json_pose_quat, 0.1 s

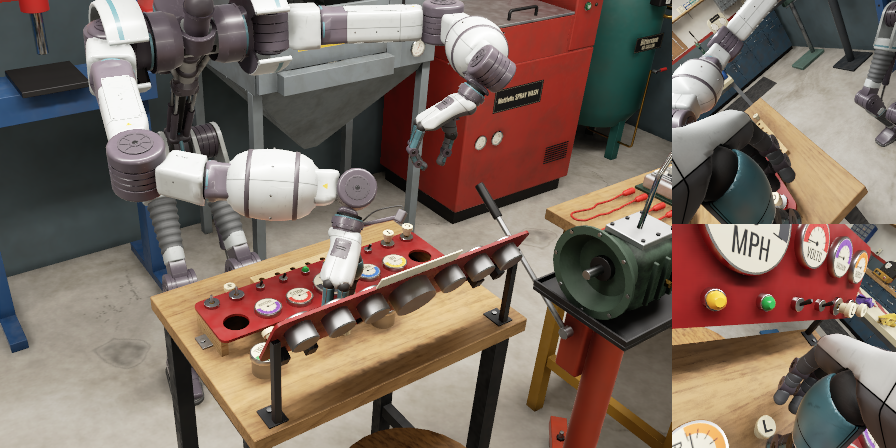R 866 19 872, 0 0 -100, 65 -76 0, 35, tips 21 30 153, 33 86 155, 9 86 154. L 619 389 1032, 0 -1 -100, 17 99 -1, 30, tips 21 -32 153, 34 -83 155, 9 -83 154. Base. Camera 1916 -584 1806, -75 42 -51, 47 88 3
{"right": {"position": [0.866, 0.019, 0.872], "rotation": [0.001, -0.938, -0.347, 0.002], "gripper": 0.035, "thumb": [0.021, 0.030, 0.153], "index": [0.033, 0.086, 0.155], "middle": [0.009, 0.086, 0.154]}, "left": {"position": [0.619, 0.389, 1.032], "rotation": [0.002, 0.084, 0.996, -0.004], "gripper": 0.030, "thumb": [0.021, -0.032, 0.153], "index": [0.034, -0.083, 0.155], "middle": [0.009, -0.083, 0.154]}, "base": [0.000, 0.000, 0.000]}

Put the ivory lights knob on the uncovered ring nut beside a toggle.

{"right": {"position": [0.866, 0.020, 0.870], "rotation": [0.001, -0.937, -0.349, 0.002], "thumb": [0.021, 0.031, 0.154], "index": [0.034, 0.085, 0.155], "middle": [0.009, 0.086, 0.155]}, "left": {"position": [0.619, 0.390, 1.032], "thumb": [0.021, -0.033, 0.153]}}
